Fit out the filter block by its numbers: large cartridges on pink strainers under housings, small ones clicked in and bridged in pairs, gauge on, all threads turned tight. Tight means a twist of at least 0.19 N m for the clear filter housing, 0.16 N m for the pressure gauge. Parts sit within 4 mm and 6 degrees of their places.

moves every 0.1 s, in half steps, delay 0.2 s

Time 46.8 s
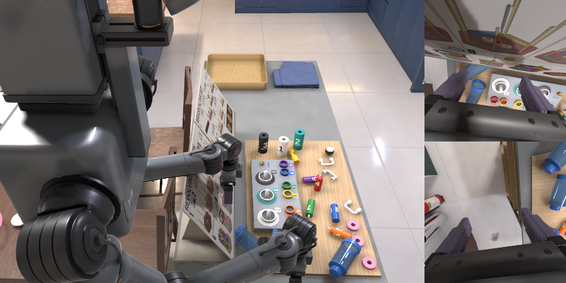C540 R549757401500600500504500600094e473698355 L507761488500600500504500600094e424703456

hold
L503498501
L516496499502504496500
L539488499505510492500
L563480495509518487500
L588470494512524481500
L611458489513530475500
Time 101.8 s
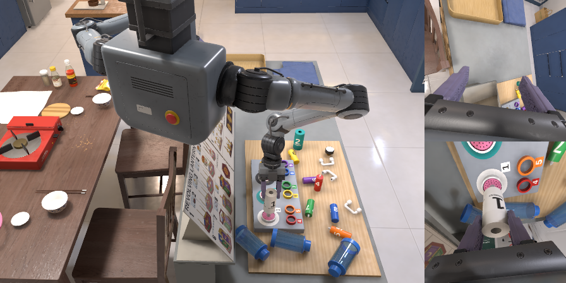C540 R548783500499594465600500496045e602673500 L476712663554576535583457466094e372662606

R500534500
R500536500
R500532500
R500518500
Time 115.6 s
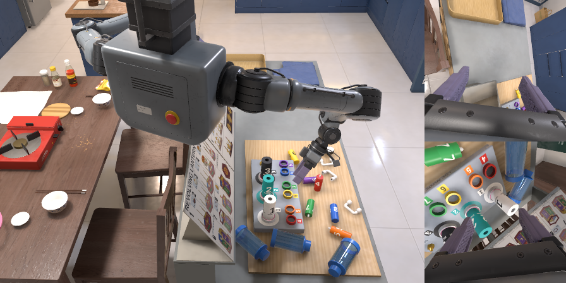C540 R574775515445578469474449418084e606666488 L476712663554576535583457466094e372662606

R532510449461576491500
R529510449460574492500
R528510447457574496500
R527510445457574499500
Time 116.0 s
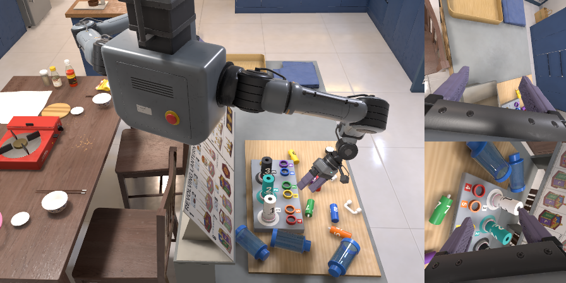C540 R582777503437575482433435464084e606666474 L476712663554576535583457466094e372662606

R526510443456572502500
R524510445453570504500
R521510444452570507500
R516512443452570509500
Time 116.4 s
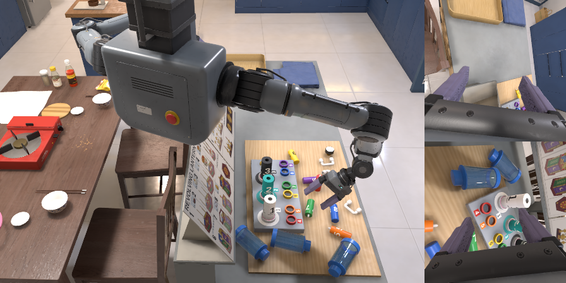C540 R587779491430571494430433527084e605666465 L476712663554576535583457466094e372662606

R514512439451568512500
R507510441450568515500e493504481
R499512442449566516500
R488518444446564520500
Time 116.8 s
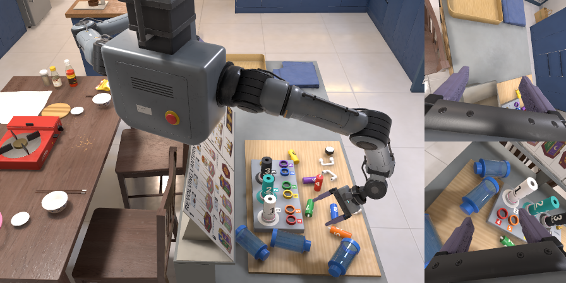C540 R591782478425565507464450579084e604669460 L476712663554576535583457466094e372662606

R478526450447560522500
R470538467456552521500
R467548481466540517500
R467548493479524511500
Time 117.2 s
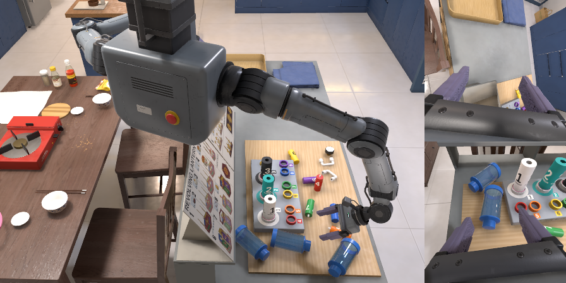C540 R588786467421559519512484598084e601673456 L476712663554576535583457466094e372662606

R475540502489512505500
R488522503
hold
R502500499
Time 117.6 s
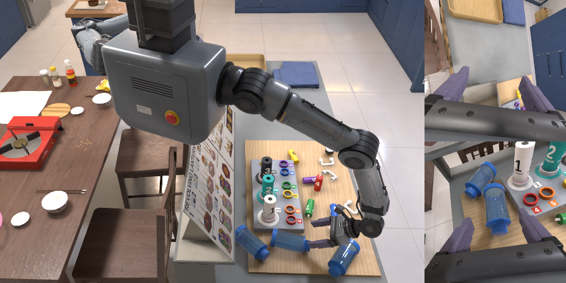C540 R581796466421556524529500596084e597682455 L476712663554576535583457466094e372662606

hold
R498504501
R489522505
R477544508498498501500
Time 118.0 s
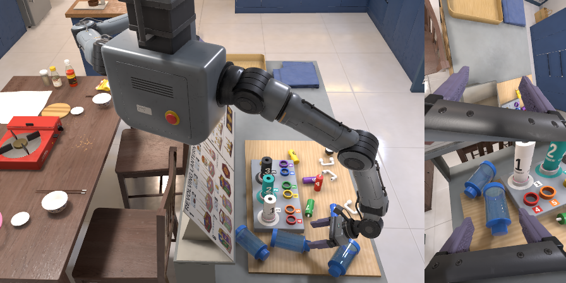C540 R581796465421556524529500596084e597683455 L476712663554576535583457466094e372662606

R468558509
R469562510
R474554507
R477542505499500498477
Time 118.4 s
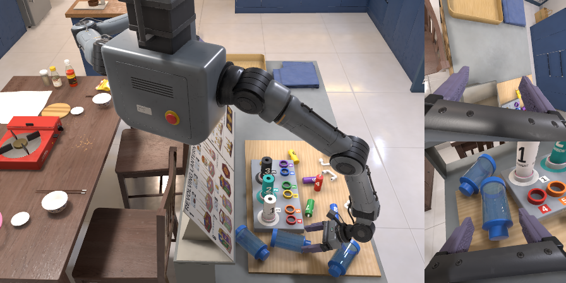C540 R576806467420556523528500596084e594691459 L476712663554576536583457466094e372662606

R488524503
R497510502
hold
hold
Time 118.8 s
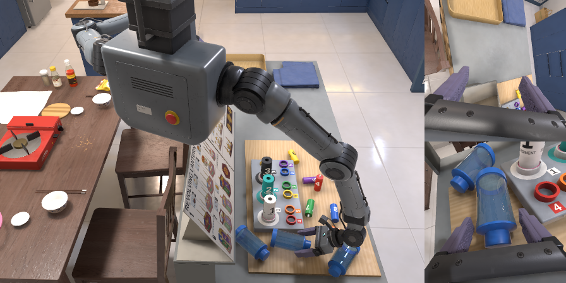C540 R572814468420556523528501596082e588700462 L476712663554576535583457466094e372662606

hold
hold
R500500500500500500493
R500500500500500500504
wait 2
R502474499502500499500
R504448500503496498500
